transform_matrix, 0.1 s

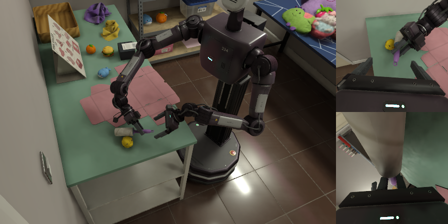R 591 -75 853, -2 87 -48, -63 -39 -68, 21. L 546 -14 918, 59 -50 -64, -65 -76 0, 110. Base. Camera 1131 624 2015, -48 -46 -75, -73 69 4
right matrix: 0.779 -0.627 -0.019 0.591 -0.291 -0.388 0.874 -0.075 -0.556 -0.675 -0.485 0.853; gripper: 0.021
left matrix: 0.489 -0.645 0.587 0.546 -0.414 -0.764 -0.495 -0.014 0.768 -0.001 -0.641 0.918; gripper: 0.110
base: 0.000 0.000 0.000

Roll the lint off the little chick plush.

right matrix: 0.779 -0.627 -0.018 0.583 -0.293 -0.388 0.874 -0.082 -0.555 -0.675 -0.486 0.851; gripper: 0.000
left matrix: 0.488 -0.645 0.587 0.546 -0.415 -0.764 -0.495 -0.014 0.768 -0.002 -0.641 0.918
